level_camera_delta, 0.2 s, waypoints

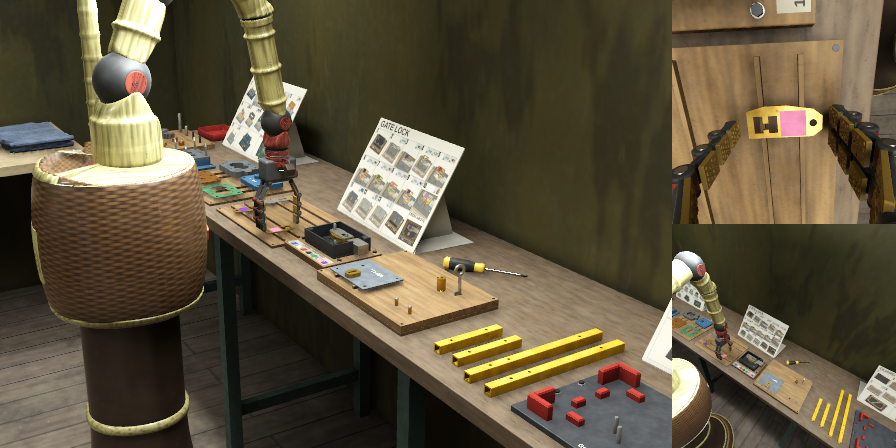R -163 768 2227, -1 100 0, -87 0 -50, 93. Base. Camera 801, 0 33 94, 100 1 0

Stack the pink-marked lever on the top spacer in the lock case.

R500513500
